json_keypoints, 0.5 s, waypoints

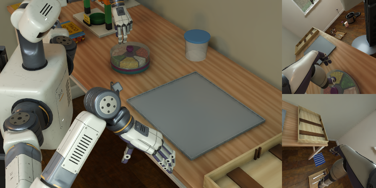R 437 -332 334, 0 0 -100, 100 0 0, 96, tips 15 -12 123, 21 106 124, 4 106 125, -13 107 122, -28 104 102. L 234 578 182, 0 1 -100, -43 90 1, 47, tips 15 -16 124, 24 -77 125, 6 -78 125, -10 -40 66, -21 -39 59. Base. Camera 507 -1153 1156, -8 80 -59, 100 10 -1
{"right": {"points": [436.7, -332.1, 453.9, 378.7, -332.1, 333.9, 494.7, -332.1, 333.9], "thumb": [14.9, -12.0, 123.1], "index": [21.1, 105.7, 124.2], "middle": [4.0, 106.3, 125.3], "ring": [-12.5, 106.7, 121.6], "little": [-28.1, 104.4, 102.2]}, "left": {"points": [233.6, 577.2, 301.5, 219.5, 608.4, 181.8, 248.0, 548.0, 181.3], "thumb": [15.1, -15.6, 123.8], "index": [23.9, -77.0, 125.1], "middle": [6.0, -77.8, 125.1], "ring": [-9.8, -40.1, 65.9], "little": [-21.0, -38.6, 59.4]}, "base": [0.0, 0.0, 0.000]}

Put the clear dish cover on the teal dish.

{"right": {"points": [437.3, -331.5, 453.7, 379.3, -331.5, 333.7, 495.3, -331.5, 333.7]}, "left": {"points": [228.5, 567.1, 300.6, 214.2, 597.3, 180.7, 242.7, 537.0, 180.6], "thumb": [15.1, -15.1, 124.0], "index": [23.9, -76.8, 125.1], "middle": [5.9, -77.9, 125.2], "ring": [-9.9, -40.2, 65.7], "little": [-20.7, -38.7, 59.4]}}
